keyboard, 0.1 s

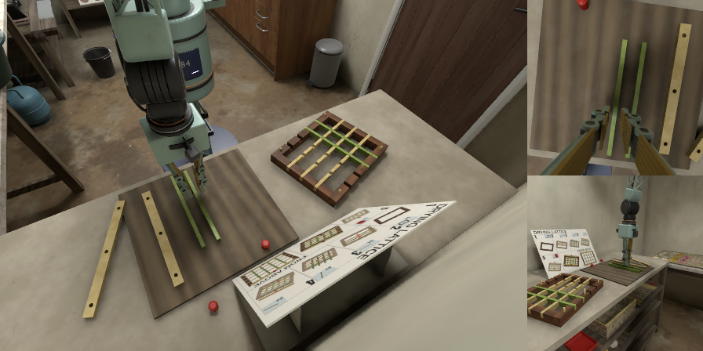R -178 606 411, 0 100 0, -87 0 -50, 22. Camera 680, 2 80 60, 100 -3 0

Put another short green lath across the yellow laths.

> d1 f10 s1
